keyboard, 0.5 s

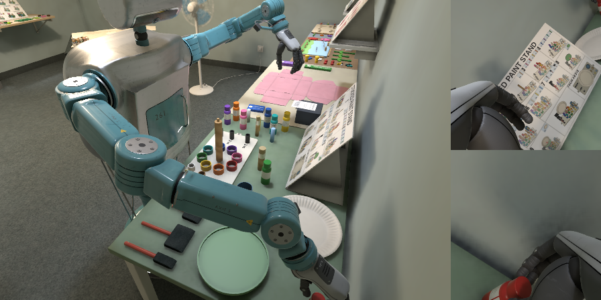R 187 563 227, 0 100 0, 83 0 -56, 29, tips 15 23 124, 21 67 126, 4 68 125. L 237 347 981, 0 100 0, -72 0 70, 43, tips 15 -18 124, 21 -76 126, 4 -77 125. Base. Camera 1419, -1 61 79, 100 1 0

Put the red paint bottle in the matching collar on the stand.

R> d1 f4 s1 x21 thumb 0 2 0 index 0 -5 0 middle 0 -3 -1
